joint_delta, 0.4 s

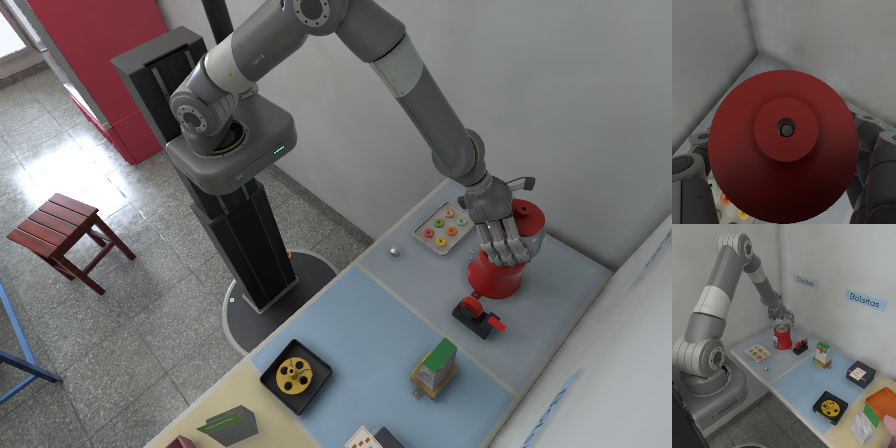R joints -30 47 -1 98 23 -1 68, 691 357 217, 50 28 -82, 48 -87 0, 140, tips 0 -83 176, 30 73 179, 0 80 178, -30 74 179. Torso joints 972. Base. Camera 844 -280 1012, -49 37 -79, 70 71 -10

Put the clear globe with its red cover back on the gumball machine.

R510518512497503481501485t500516503i500493501m500487502r500493501 B500500500
